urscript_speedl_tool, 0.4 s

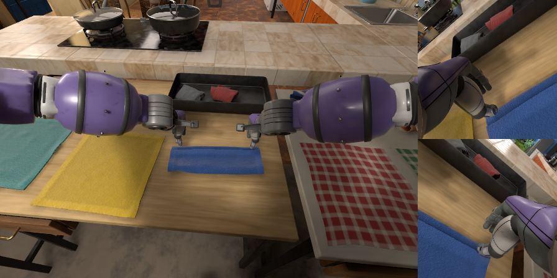R 144 466 404, 0 100 0, 5 0 100, 32, tips 15 23 124, 21 71 125, 4 70 125, -13 71 121. L -95 465 418, 0 100 -1, -4 -1 -100, 32, tips 15 -23 124, 21 -70 125, 4 -71 125, -13 -71 122. Base. Head 0 49. Camera 1304, 0 75 66, 100 0 0

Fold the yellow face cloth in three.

speedl(in_tool([0.000, 0.041, -0.006, 0.00, 0.00, 0.00]), a=5) # right
rq_move(169) # right
set_thumb([0.000, 0.000, 0.000]) # right
set_index([0.000, 0.000, 0.000]) # right
set_middle([0.000, 0.000, 0.000]) # right
set_ring([0.000, 0.000, 0.000]) # right
speedl(in_tool([0.000, -0.043, -0.006, 0.00, 0.00, 0.00]), a=5) # left
rq_move(169) # left
set_thumb([0.000, 0.000, 0.000]) # left
set_index([0.000, 0.000, 0.000]) # left
set_middle([0.000, 0.000, 0.000]) # left
set_ring([0.000, 0.000, 0.000]) # left
set_base([0.000, 0.000, 0.000])
set_head([0.00, 0.00])
